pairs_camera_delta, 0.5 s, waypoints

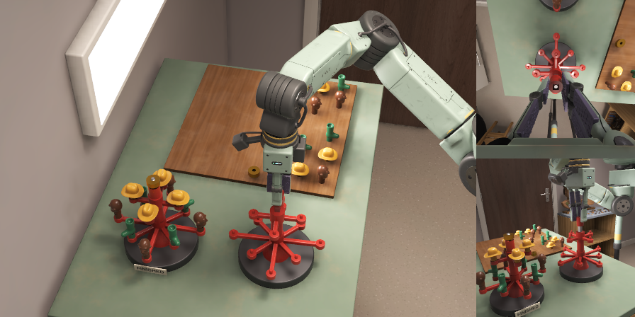R 76 63 1497, 1 70 71, 14 -71 69, 22. Base. Camera 1320, -2 -70 -71

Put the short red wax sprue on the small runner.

position x=+0 y=+10 z=+10 rotation rx=+0.0 ry=-0.1 rz=+0.0 grip=-22 | base forward=+0 left=+0 turn_left=+0.0
